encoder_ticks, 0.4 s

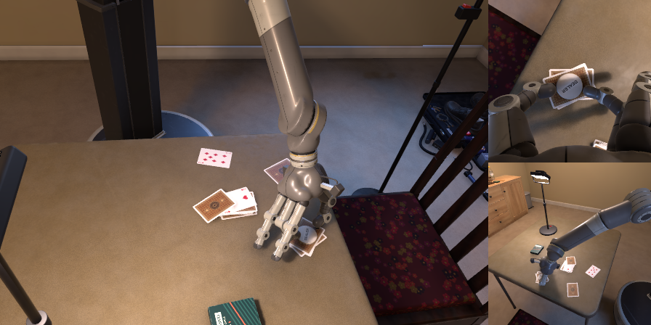R joints 11 95 -21 38 19 29 73, 831 -286 725, 38 -21 -90, -32 -94 9, 46, tips 0 -36 158, 30 120 161, 0 34 160, -30 121 160. Torso joints 885. Camera 965 -849 1479, -36 61 -71, 81 58 9
2178,3131,1804,2476,2270,2374,2882,46,0,-36,158,30,120,161,0,34,160,-30,121,160,885

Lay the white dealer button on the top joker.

2165,3019,1840,2640,2286,2315,2849,47,0,-36,158,30,125,157,0,34,160,-30,125,157,885
